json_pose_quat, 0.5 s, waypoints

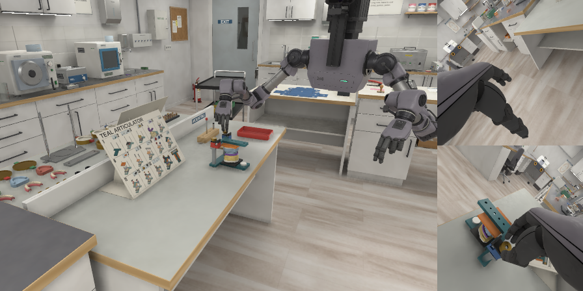R 497 -371 173, 1 -1 -100, 87 49 0, 24, tips 15 27 125, 22 66 126, 5 66 126, -11 41 66, -27 38 59. L 470 360 214, 0 0 -100, -98 18 0, 96, tips 15 10 124, 26 -103 125, 5 -104 125, -11 -40 66, -27 -37 59. Base. Camera 1635 516 650, -72 -59 -37, -64 77 0
{"right": {"position": [0.497, -0.371, 0.173], "rotation": [0.005, 0.503, 0.864, -0.002], "gripper": 0.024, "thumb": [0.015, 0.027, 0.125], "index": [0.022, 0.066, 0.126], "middle": [0.005, 0.066, 0.126], "ring": [-0.011, 0.041, 0.066], "little": [-0.027, 0.038, 0.059]}, "left": {"position": [0.470, 0.360, 0.214], "rotation": [0.000, -0.642, 0.767, -0.002], "gripper": 0.096, "thumb": [0.015, 0.010, 0.124], "index": [0.026, -0.103, 0.125], "middle": [0.005, -0.104, 0.125], "ring": [-0.011, -0.040, 0.066], "little": [-0.027, -0.037, 0.059]}, "base": [0.000, 0.000, 0.000]}

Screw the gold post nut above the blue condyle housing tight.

{"right": {"position": [0.497, -0.373, 0.171], "rotation": [0.001, 0.041, 0.999, 0.005], "gripper": 0.023, "middle": [0.005, 0.065, 0.126]}, "left": {"position": [0.470, 0.360, 0.215], "rotation": [0.002, -0.641, 0.768, -0.001], "middle": [0.005, -0.105, 0.125], "little": [-0.027, -0.038, 0.059]}}
